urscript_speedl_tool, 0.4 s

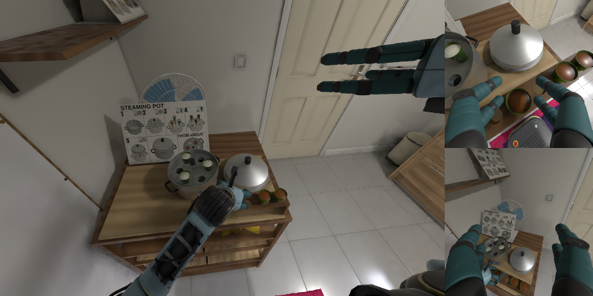R 214 87 280, -46 29 84, 88 3 47, 112, tips 19 -66 131, 19 66 131, -19 66 131, -19 -66 131. L 41 503 307, 26 75 60, 91 1 -41, 51, tips 18 34 131, 19 -34 131, -19 -34 131, -19 33 131. Base. Camera 652, 0 69 73, 100 0 0

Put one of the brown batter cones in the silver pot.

speedl(in_tool([0.000, 0.000, 0.000, 0.00, 0.00, 0.00]), a=5) # right
rq_move(0) # right
set_thumb([0.000, 0.000, 0.000]) # right
set_index([0.000, 0.000, 0.000]) # right
set_middle([0.000, 0.000, 0.000]) # right
set_ring([0.000, 0.000, 0.000]) # right
speedl(in_tool([-0.008, 0.000, 0.011, 0.00, 0.00, 0.00]), a=5) # left
rq_move(167) # left
set_thumb([0.000, -0.012, -0.001]) # left
set_index([0.000, 0.014, -0.001]) # left
set_middle([0.000, 0.014, -0.001]) # left
set_ring([0.000, -0.013, -0.001]) # left
set_base([0.000, 0.000, 0.000])
